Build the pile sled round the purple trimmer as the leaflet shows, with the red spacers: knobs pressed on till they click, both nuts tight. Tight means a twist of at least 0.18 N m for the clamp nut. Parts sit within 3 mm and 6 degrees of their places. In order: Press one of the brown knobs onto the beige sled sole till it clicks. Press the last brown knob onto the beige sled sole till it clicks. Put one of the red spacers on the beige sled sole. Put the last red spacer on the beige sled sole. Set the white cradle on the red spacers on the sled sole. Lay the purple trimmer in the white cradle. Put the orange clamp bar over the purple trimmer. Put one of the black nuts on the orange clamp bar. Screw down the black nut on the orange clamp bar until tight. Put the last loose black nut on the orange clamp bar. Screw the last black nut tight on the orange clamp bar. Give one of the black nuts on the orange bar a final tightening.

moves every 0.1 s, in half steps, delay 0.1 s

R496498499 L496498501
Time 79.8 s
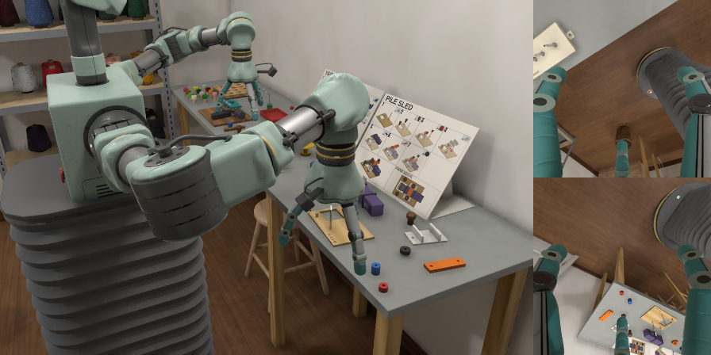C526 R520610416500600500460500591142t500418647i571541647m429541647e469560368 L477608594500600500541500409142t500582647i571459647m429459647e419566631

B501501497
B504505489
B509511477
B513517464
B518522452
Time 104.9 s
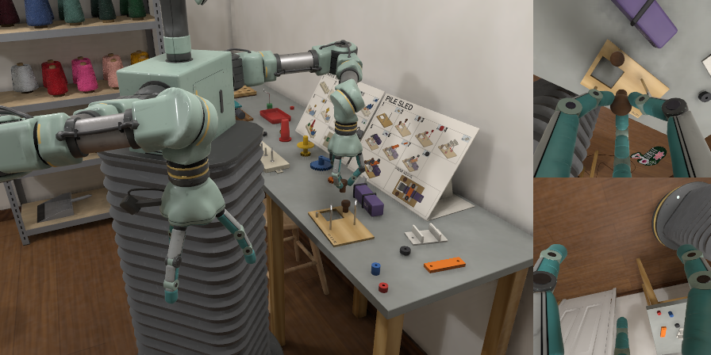C526 R466610403500600500537500593142t500418647i571541647m429541647e396560407 L542649550499600499599501490021t500517646i517490646m484490646e552577619

L427532514
L450554509
L473572506
L487578504e500550487
L495568504
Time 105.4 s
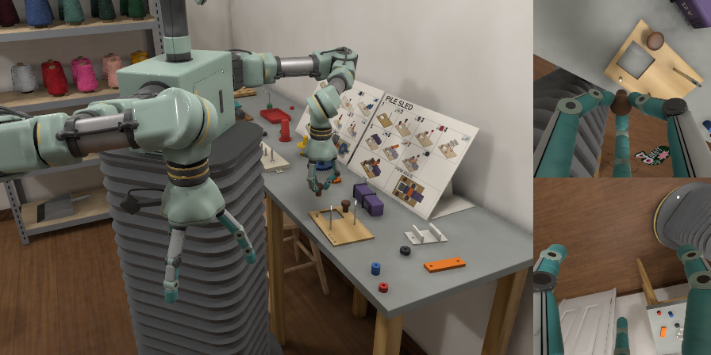C526 R466610403500600500537500593142t500418647i571541647m429541647e396560407 L530657552498600499599502489021t500517646i517490646m484490646e553585618

L499550503
L499528503
hold
hold
hold
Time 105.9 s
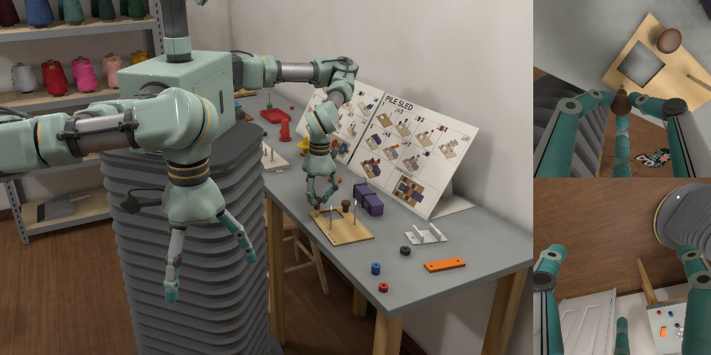C526 R466610403500600500537500593142t500418647i571541647m429541647e396560407 L529666552498600499599502489021t500517646i517490646m484490646e552588617

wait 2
L499500503
L499504503t500483491
L499508503
L501510502
L501512502
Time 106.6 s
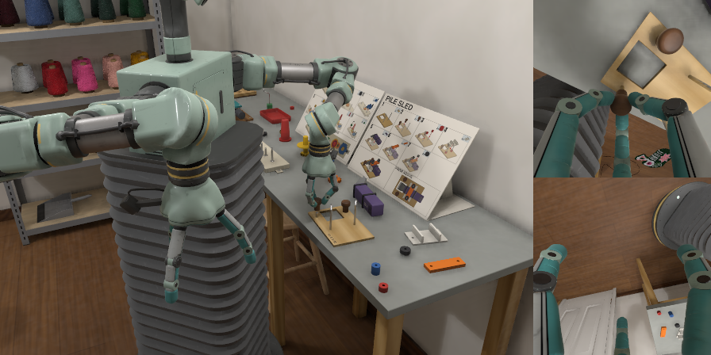C526 R466610403500600500537500593142t500418647i571541647m429541647e396560407 L529667552498600499599502489021t500517646i517490646m484490646e552589617

L501512502
L499514503
L499514503
L499514503
L499514503
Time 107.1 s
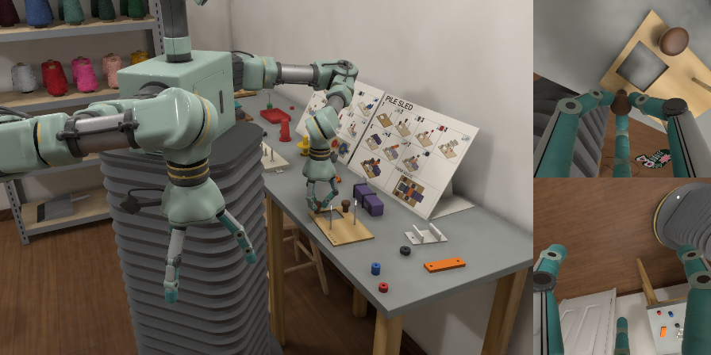C526 R466610403500600500537500593142t500418647i571541647m429541647e396560407 L530670552498600499599502489021t500517646i517490646m483490646e552591617

L499512503
L499512503
L499514503
L499514503
L499514503
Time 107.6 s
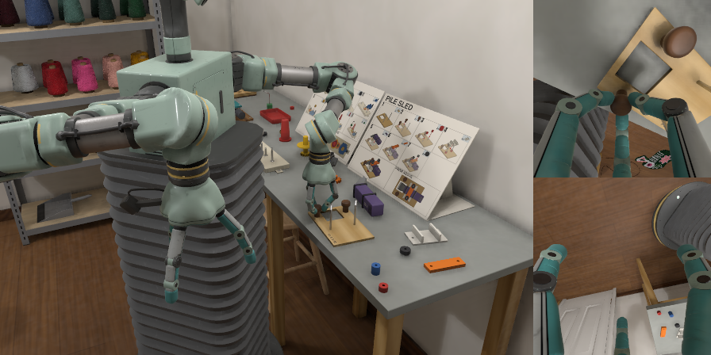C526 R466610403500600500537500593142t500418647i571541647m429541647e396560407 L530673552498600499599502489021t500517646i517490646m483490646e552593617

L499512503
L499498503t500482491i477512487m524513485
Li477512486
hold
hold
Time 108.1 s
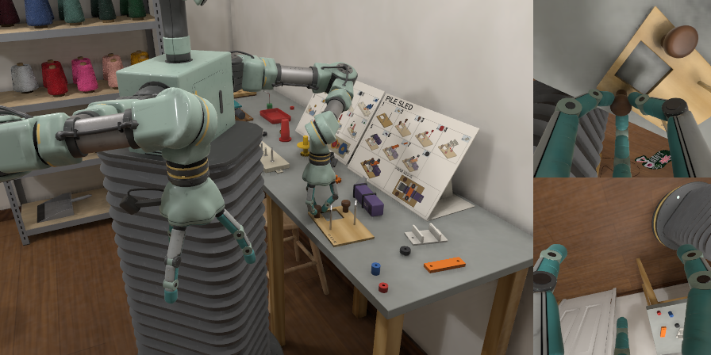C526 R466610403500600500537500593142t500418647i571541647m429541647e396560407 L530673552498600499599502489021t500517646i517490645m484490646e552593616

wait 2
Lt500486493i481510490m520511488
Lt500494498i492504497m508505497
Lt500501500i501500500m499500500
Lt500502500i502499500m499499500
Lt500503500i502498500m498498500
Lt500504500i503498500m497498500
Lt500508500i506497500m494497500
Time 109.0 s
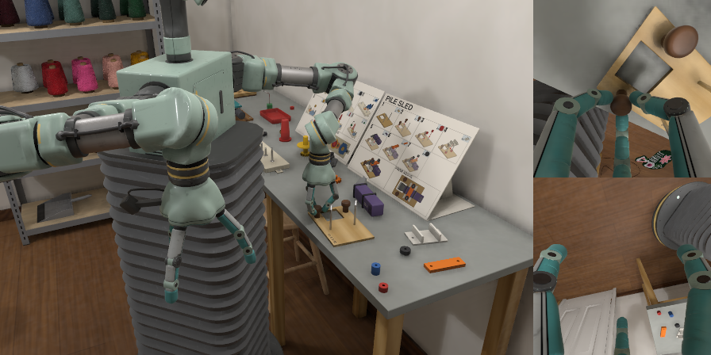C526 R466610403500600500537500593142t500418647i571541647m429541647e396560407 L530673552498600499599502489027t500520646i519488646m481489647e552593616

Li504498500
hold
Li501500501
L499496503
L499482503
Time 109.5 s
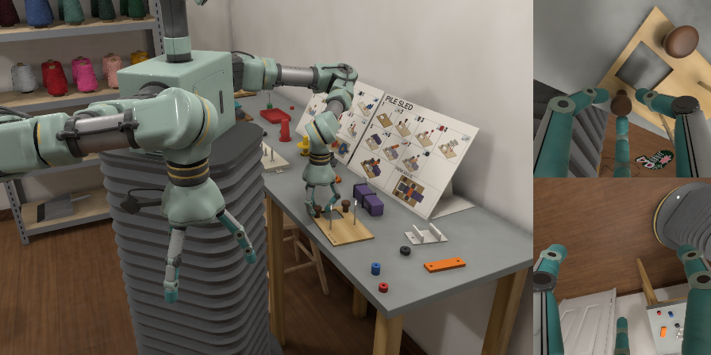C526 R466610403500600500537500593142t500418647i571541647m429541647e396560407 L530673552498600499599502489040t500528646i524486647m476486647e552593616

L503464501
L516432497
L531406490t500498500i498501500m502501500
L555388481t500497499i495503498m505503498
L572382469500498500500t500498500i499501500m502501500
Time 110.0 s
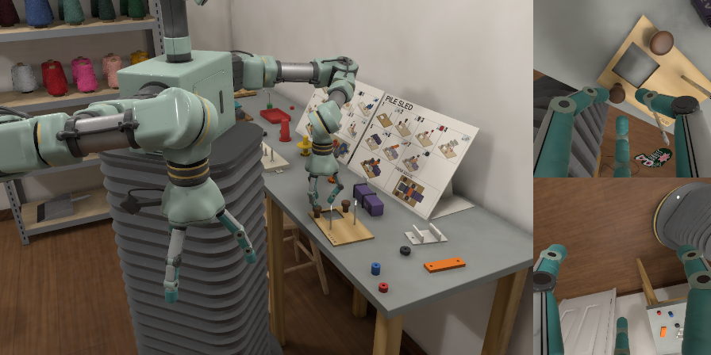C526 R466610403500600500537500593142t500418647i571541647m429541647e396560407 L533660551498600499599501489037t500526646i523487647m477487646e553585617

L575382464500492500500t500496499i494503498m505503498
L561380460500484500500t500500501i501499501m499499501
L534374460500474500500
L507370462500466500500t500502501e501422464
L476368464502456499500
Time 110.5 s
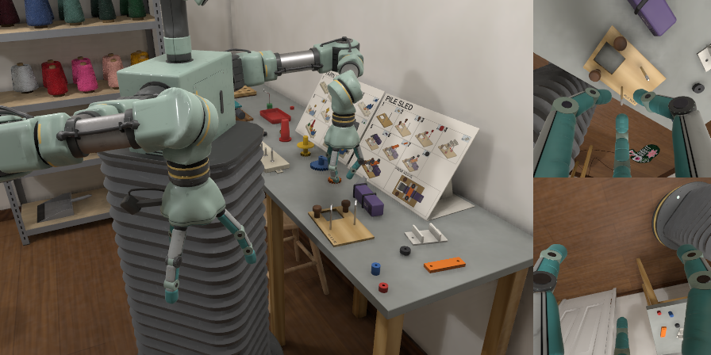C526 R466610403500600500537500593142t500418647i571541647m429541647e396560407 L544637543498600499600502501034t500525647i522487647m478487647e553570613

L456370466501450497500
L445392465501448497500
L450422461501454497500
L463470457502462499500
L479512452500472500500
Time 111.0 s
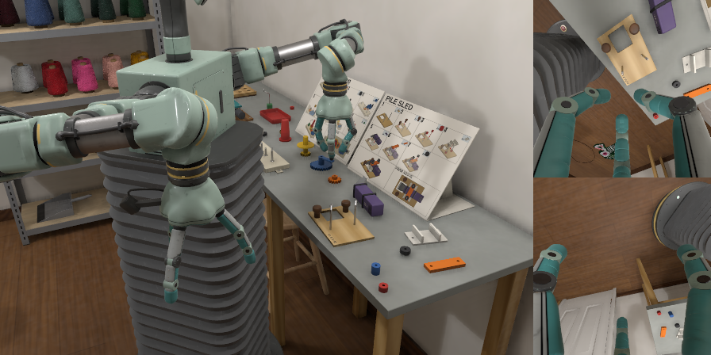C526 R465610403500600500537500593142t500418647i571541647m429541647e396560407 L536618535500600500595500532035t500526647i522487647m478487647e553559603

L496562447500480500500
L509598443
L519628440
L525640438
L524636442
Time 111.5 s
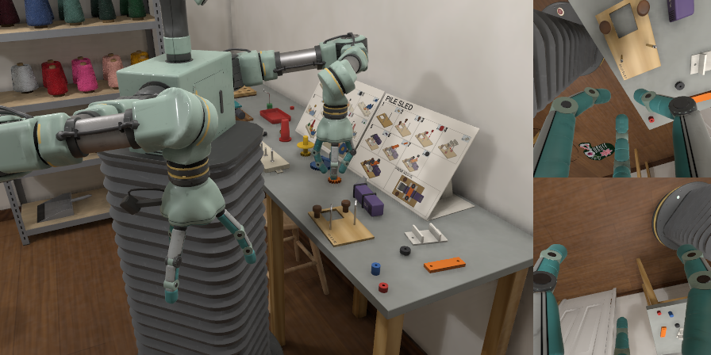C526 R466610403500600500537500593142t500418647i571541647m429541647e396560407 L537636523500600500592500540035t500526647i522487647m478487647e556571591

L522624449
L517596461
L511568474
L506538486
hold
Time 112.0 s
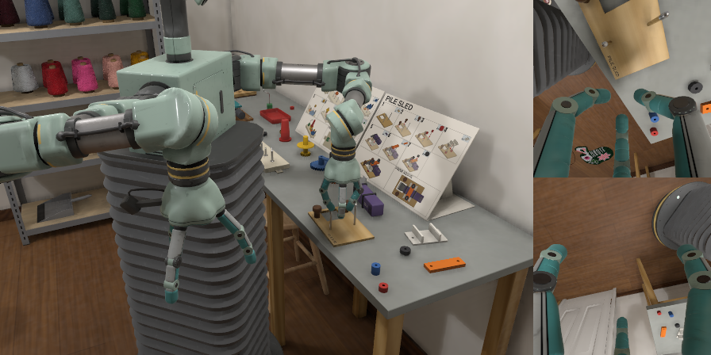C526 R466610403500600500537500593142t500418647i571541647m429541647e396560407 L541655515500600500592500540035t500526647i522487647m478487647e556584583

hold
hold
hold
B503499500
B512495500
B523490499
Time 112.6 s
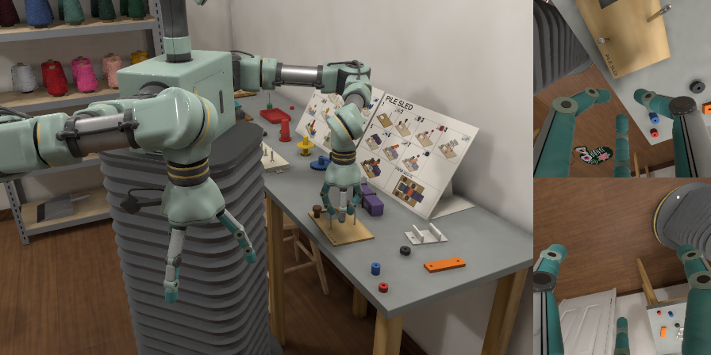C526 R466610403500600500537500593142t500418647i571541647m429541647e397560406 L541655514501600500592499540035t500526647i522487647m478487647e557584582

B528487499
B524489499
B513494500
hold
hold
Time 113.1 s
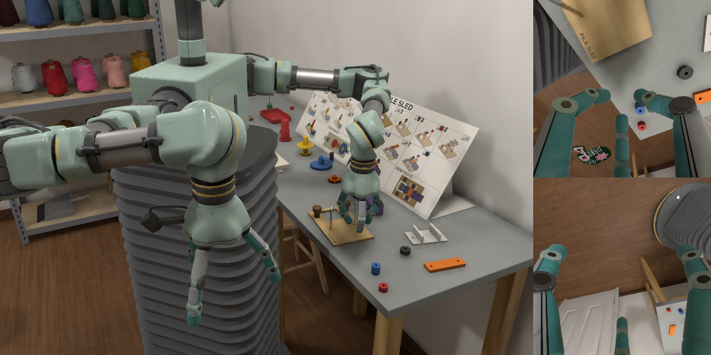C526 R475612393499600501538499593142t500418647i571541647m429541647e403561399 L550656505500600501592500540035t500526647i522487647m478487647e564584574

hold
hold
hold
hold
hold
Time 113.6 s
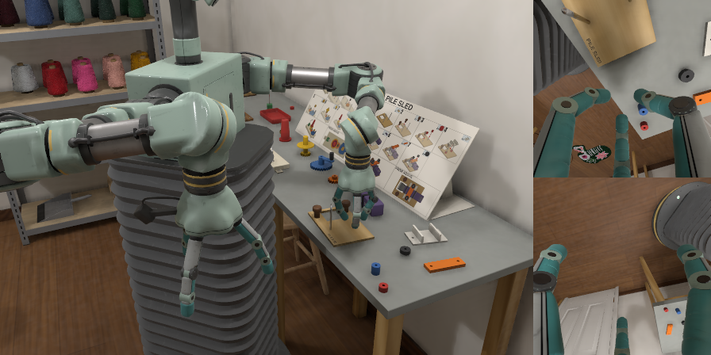C526 R473611395500600501538500593142t500418647i571541647m429541647e403560399 L549656506500600500592500540035t500526647i522487647m478487647e563584574

hold
hold
hold
hold
hold
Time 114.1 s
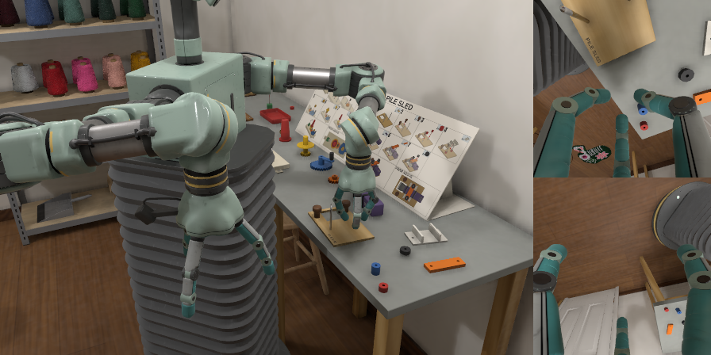C526 R473610395500600500538500593142t500418647i571541647m429541647e403560399 L548655507501600500592500540035t500526647i522487647m478487647e563584575

L501500497
L503502489500494500500
L508508470500486500500
L518520436500472500500
L530532403500460500500
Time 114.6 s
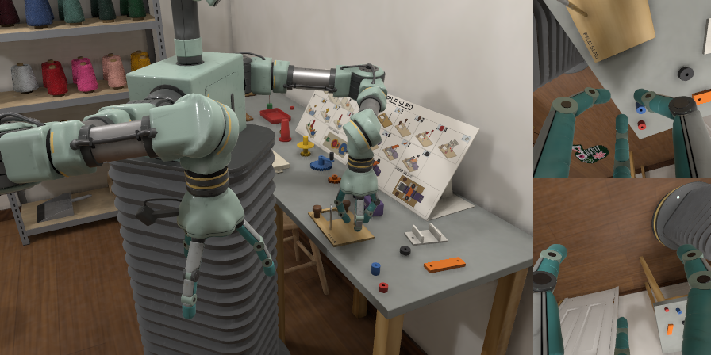C526 R473610395500600500538500593142t500418647i571541647m429541647e403560399 L550657503500600500589500545035t500526647i522487647m478487647e563586571

L538542375500450500500
L543546363498444501500
L540544368497446499500
L536538382497450499500
L527528412497462499500
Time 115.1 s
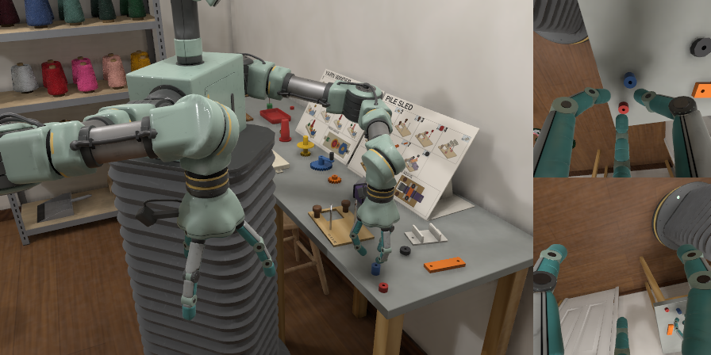C526 R473610395500600500538500593142t500418647i571541647m429541647e403560399 L558666477500600501569500573035t500526647i522487647m478487647e555594547

L519520440497472499500
L511510467
hold
hold
hold
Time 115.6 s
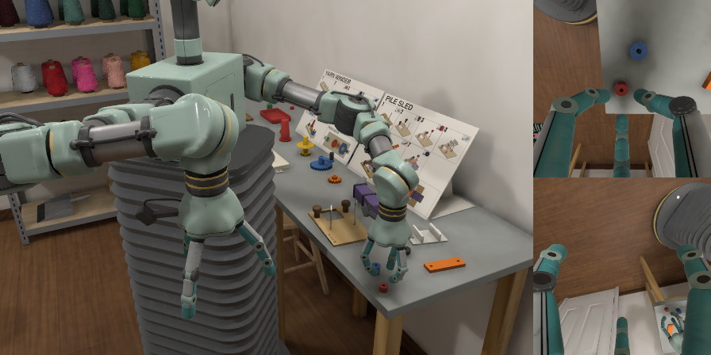C526 R473610395500600500538500593142t500418647i571541647m429541647e403560399 L560669469500600500559500581035t500526647i522487647m478487647e550596538

hold
L497512503
L497526505500498500500
L497544505
L497550505
L497544503
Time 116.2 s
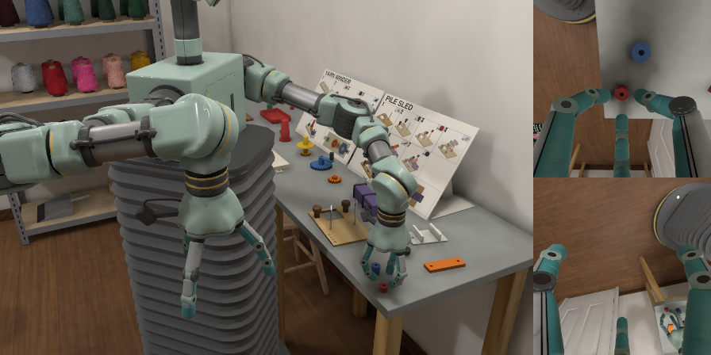C526 R473610395500600500538500593142t500418647i571541647m429541647e403560399 L560674469500600500559500581035t500526647i522487647m478487647e549600538

L497532503
L499516503
hold
hold
hold
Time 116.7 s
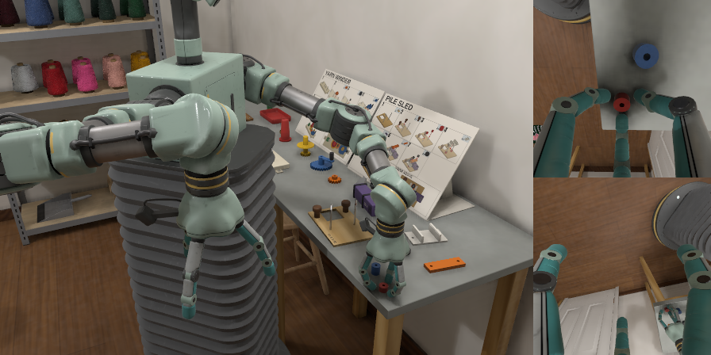C526 R473610395500600500538500593142t500418647i571541647m429541647e403560399 L560679469500600500559500581035t500526647i522487647m478487647e547603537

Lt500495500i496503500m504502500
Lt500489500i491506500m510506500
Lt500495498i494504497m506504497
Lt500497500i497501500m502502500
Lt500498499i497501499m502501499
Lt500491497i490506496m510506496
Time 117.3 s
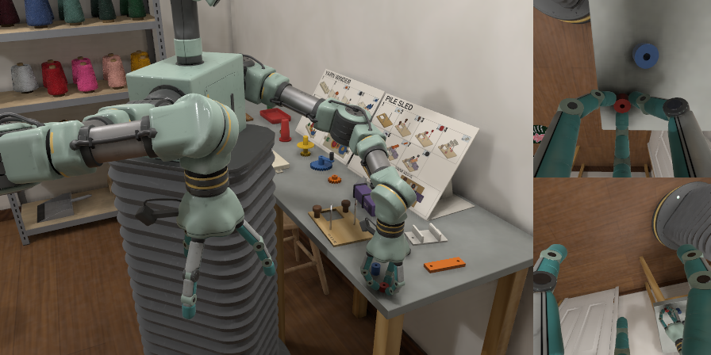C526 R473610395500600500538500593142t500418647i571541647m429541647e403560399 L560679469500600500559500581021t500519646i516491646m484491646e547603537

Lt500485493i482511490m518510490
Lt500483492i480512487m520512488
hold
hold
L498480507
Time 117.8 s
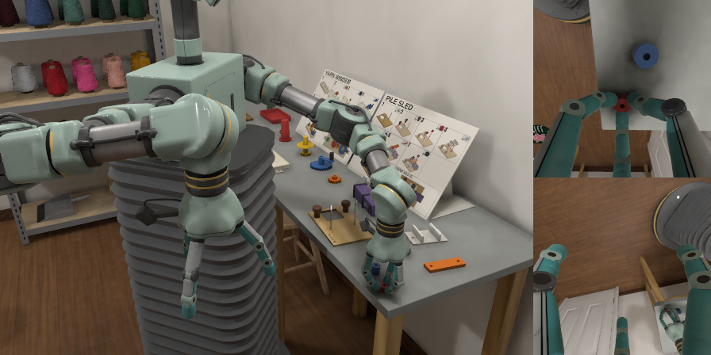C526 R473610395500600500538500593142t500418647i571541647m429541647e403560399 L560679469500600500559500581015t500516646i513492645m486492645e547603537

L497460518
L496440547
L492434582
L490434614503500501500
L489438633
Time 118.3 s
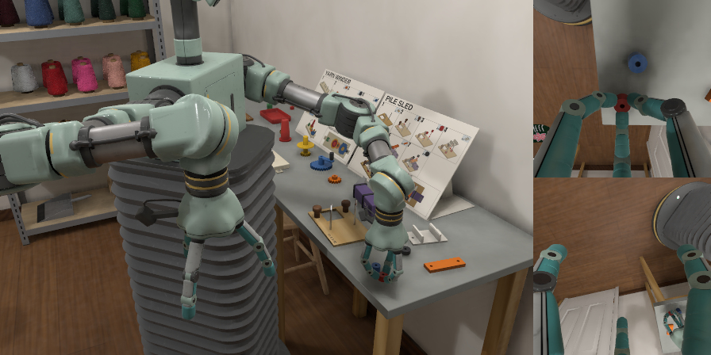C526 R473610395500600500538500593142t500418647i571541647m429541647e403560399 L560671476500600500558500581015t500516646i513492645m486492645e555597549

L488442642
L487444645
L487444645
L487444645
L487444645
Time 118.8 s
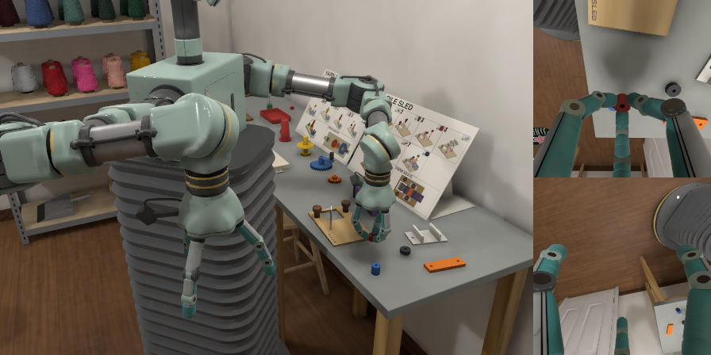C526 R473610395500600500538500593142t500418647i571541647m429541647e403560399 L558660503500600500559500581015t500516646i513492645m486492645e563589575

L487446645503500503500
L488448642
L488454636
L490472614
L492494588
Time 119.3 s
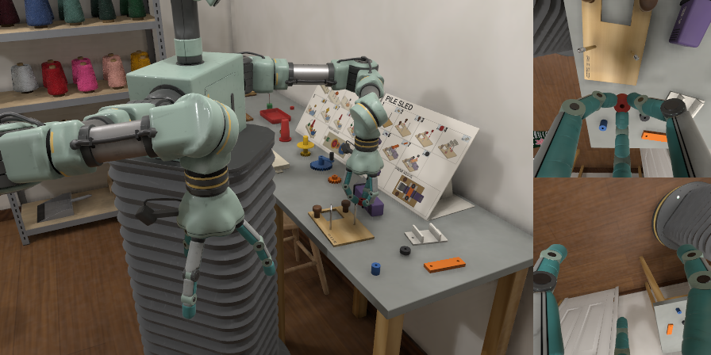C526 R473610395500600500538500593142t500418647i571541647m429541647e403560399 L556650530499600501558500581015t500516646i513492645m486492645e562583602

L495512556
L497522530
hold
L499510504i482513488
hold
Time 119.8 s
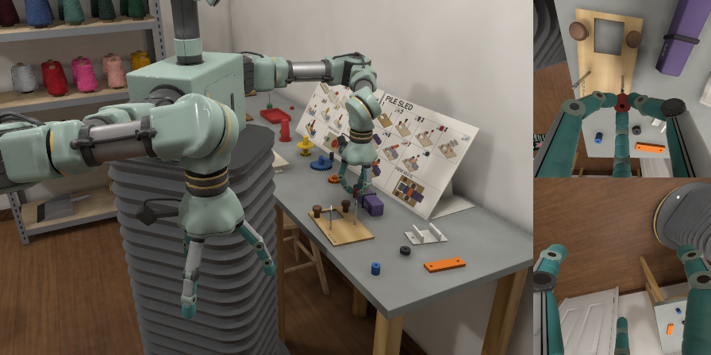C526 R473610395500600500538500593142t500418647i571541647m429541647e403560399 L555652539499600502559499581015t500516646i513492645m486492645e561584608

hold
hold
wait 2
L499500503
L499504503
L499506503
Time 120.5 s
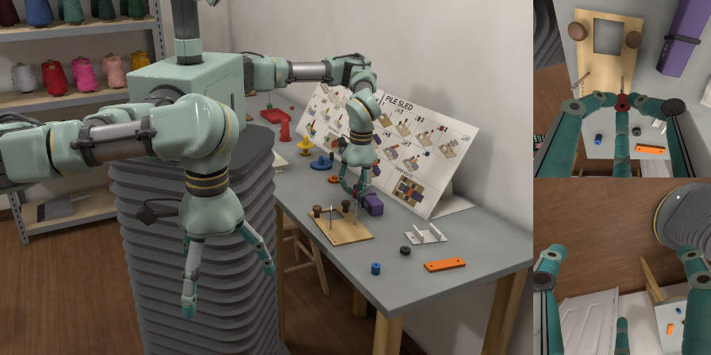C526 R473610395500600500538500593142t500418647i571541647m429541647e403560399 L555653539499600502559499581015t500516646i513492645m487492645e561585608

L499510503
L499510503500502500500
L497512503
L499512503
L499512503
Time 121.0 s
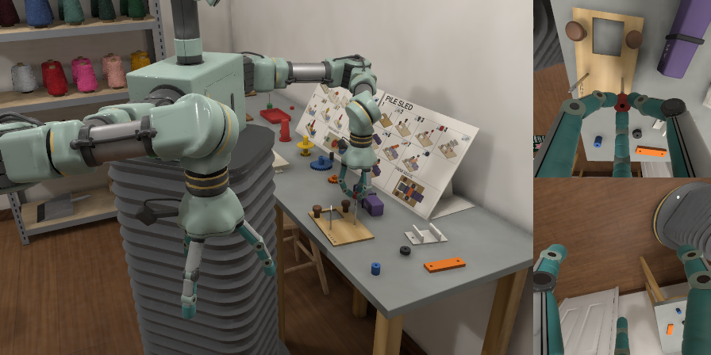C526 R473610395500600500538500593142t500418647i571541647m429541647e403560399 L555655539499600502559499581015t500516646i513492645m487492645e561586608

L499512503
L499510503
L497510503
hold
hold
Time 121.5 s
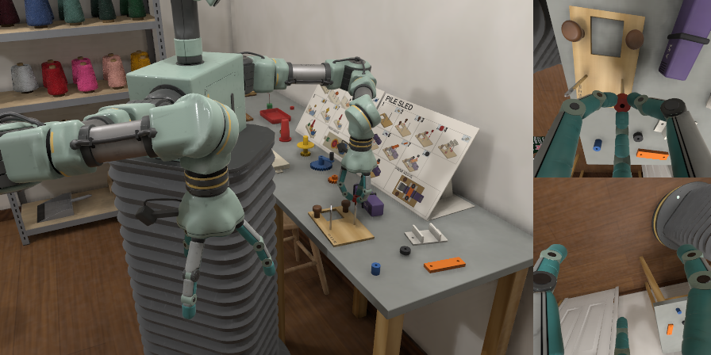C526 R473610395500600500538500593142t500418647i571541647m429541647e403560399 L555657539499600502559499581015t500516646i513492645m487492645e561588608

hold
L499498503
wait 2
L499504503t500483491i482512488m517511489
L499512503
L499528503
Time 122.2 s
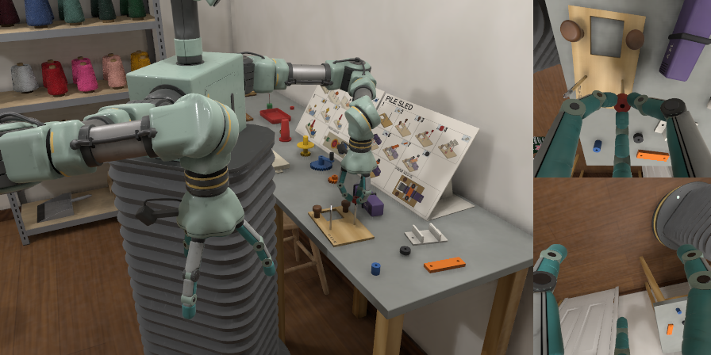C526 R473610395500600500538500593142t500418647i571541647m429541647e403560399 L555658539499600502559499581015t500516646i513492645m487493645e561588608

L499542503
L499554503
L499562503
L499564503
L499564503
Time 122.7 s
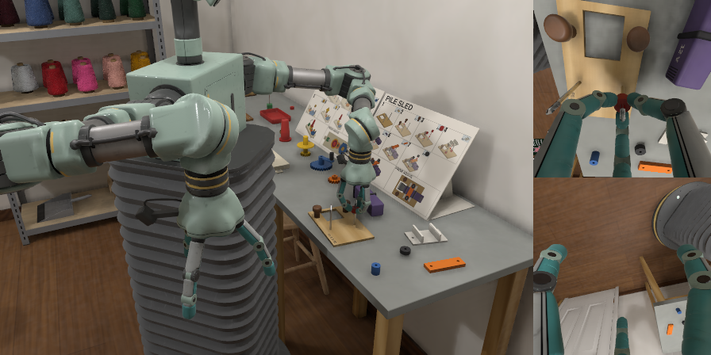C526 R473610395500600500538500593142t500418647i571541647m429541647e403560399 L555669539499600502559499581015t500516646i513492645m487493645e560595607

L499552503
L499540503
L499522503
Lt500487494i486509492m513508493
Lt500496498i495503498m505503498
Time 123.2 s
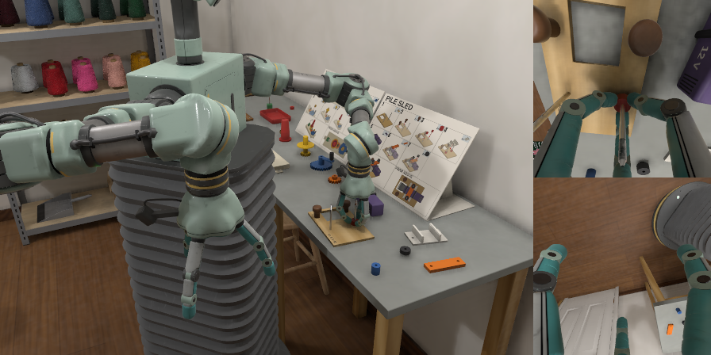C526 R473610395500600500538500593142t500418647i571541647m429541647e403560399 L555677539499600502559499581015t500516646i513492645m486493645e559600606

Lt500501500i501500500m499500500
Lt500502500i502499500m498499500
Lt500503500i503499500m497499500
Lt500504500i503498500m497498500
Lt500505500i504498500m496497500
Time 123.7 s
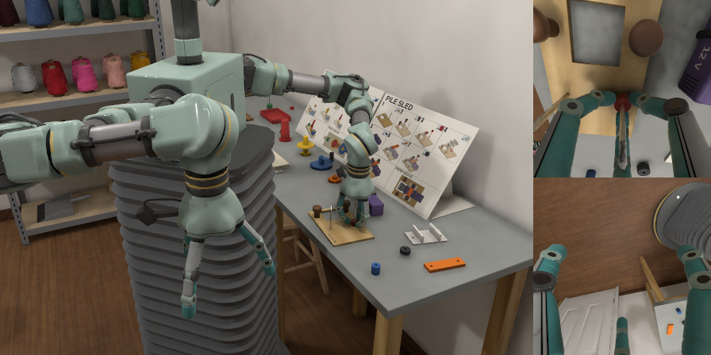C526 R473610395500600500538500593142t500418647i571541647m429541647e403560399 L555677539499600502559499581022t500520646i517491646m483491646e559600606

Li504498500
hold
Lm498499501
Li501499501
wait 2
L499484503
L499464503
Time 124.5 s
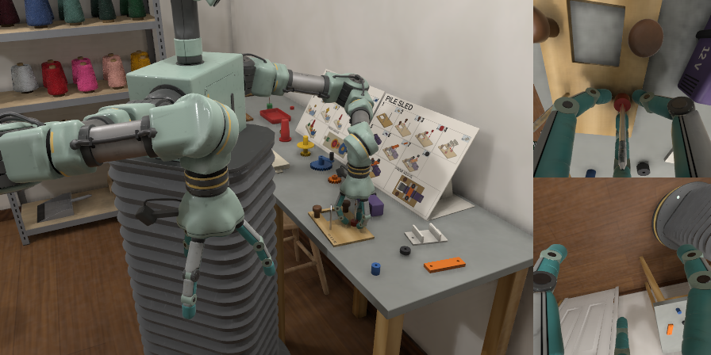C526 R473610395500600500538500593142t500418647i571541647m429541647e403560399 L555677539499600502559499581032t500523646i521488647m479488647e559600606

L499428503
L499398503e511434507
L500376508
L503370518
L508384539
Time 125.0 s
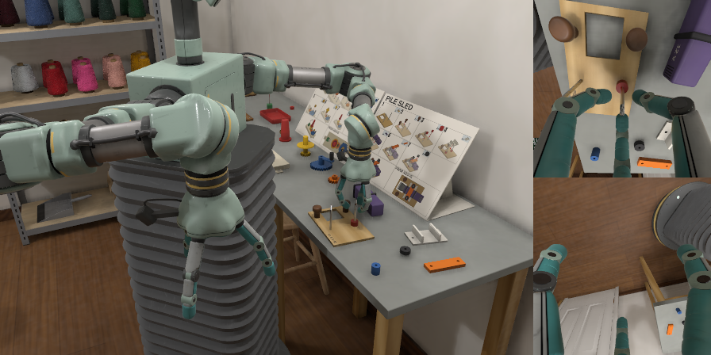C526 R473610395500600500538500593142t500418647i571541647m429541647e403561399 L555659540499600502559499581032t500523646i521488647m479488647e560588609

L515404562t500503500i502499500m498499500
L524436595
L531462618498500501500
L537482637
L539492645
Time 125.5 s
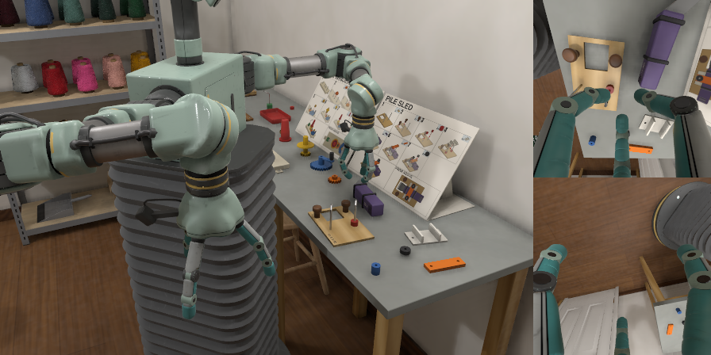C526 R473610395500600500538500593142t500418647i571541647m429541647e403560399 L560646557499600501559500581036t500526646i523487647m478487647e554579626

L540496649499500498500
L539498651
L539498651
L538498649e415496590
L537498637499500498500e425494569
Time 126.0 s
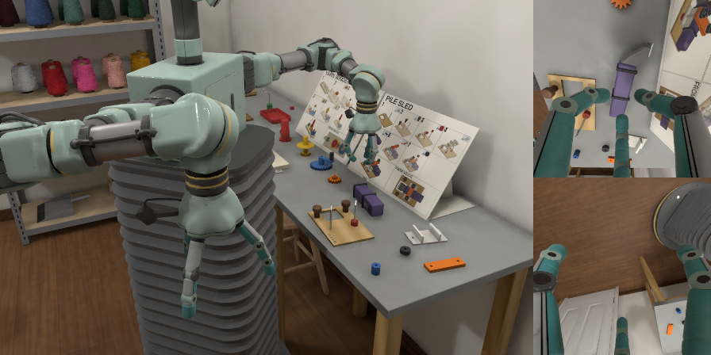C526 R473610395500600500538500593142t500418647i571541647m429541647e403561399 L568645586499600500559500581036t500526646i523487647m477487647e538579649

L531498620
L524498591
L515498562
L509498535
hold
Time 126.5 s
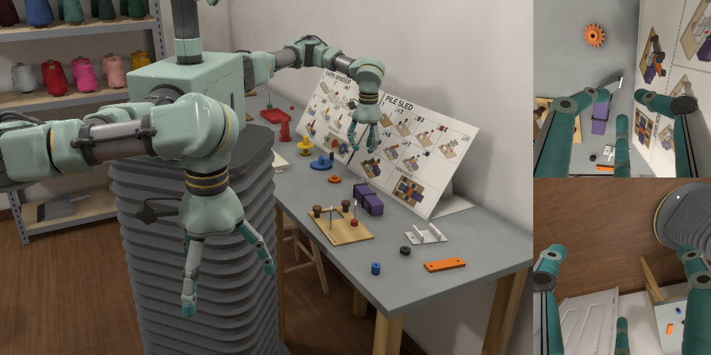C526 R473610395500600500538500593142t500418647i571541647m429541647e403560399 L574645604500600500559500581036t500526646i523487647m477487647e528578657

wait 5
L497498499
hold
hold
hold
hold
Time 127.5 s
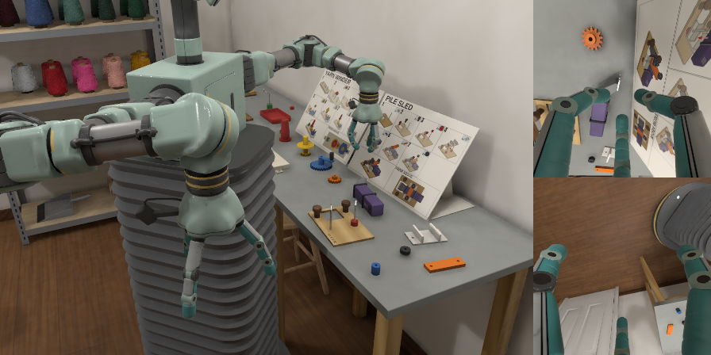C526 R473610395500600500538500593142t500418647i571541647m429541647e403560399 L574646604500600500559500581036t500526646i523487647m477487647e528578657

B499501500
B496504500
B491509500
B485515500
B480520500
B475525500
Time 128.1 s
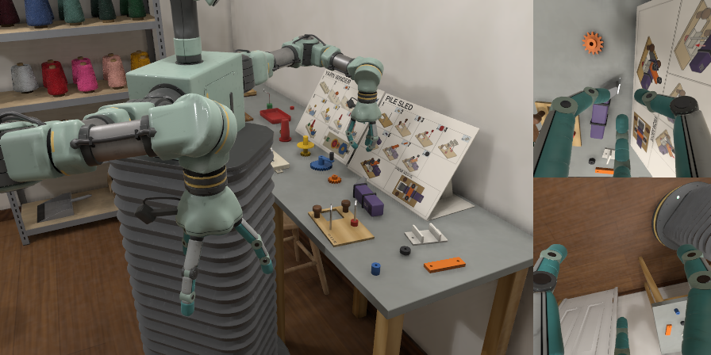C526 R471611400500600501538499593142t500418647i571541647m429541647e400561406 L572645609500600501559500581036t500526646i523487647m477487647e525578664

B470529500
B466534500
B462538500
B458541500
B454544501
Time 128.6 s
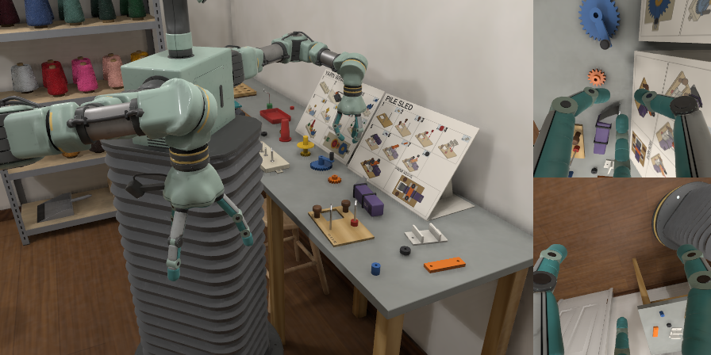C526 R462611421500600501538500593142t500418647i571541647m429541647e391560428 L563645630500600500559500581036t500526646i523487647m477487647e515578686

B452548501
B449551500
B447553500
B445554500
B444556501
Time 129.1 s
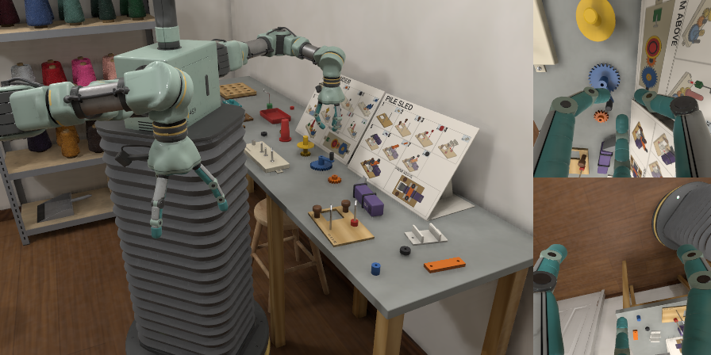C526 R448610453500600500537500593142t500418647i571541647m429541647e377560461 L549645662500600500559500581036t500526646i523487647m477487647e501578719

B443556500
B443556500
B443556500
B444556501
B446554500
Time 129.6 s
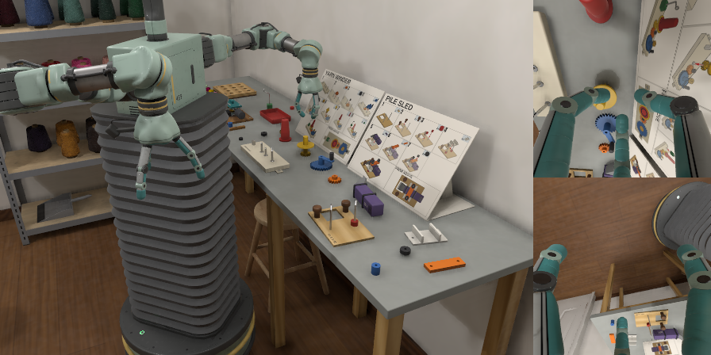C526 R433610490500600500537500593142t500418647i571541647m429541647e361560497 L533645699500600500559500581036t500526646i523487647m477487647e485578756

B448552500
B449550500
B452548501
B455545500
B459541500
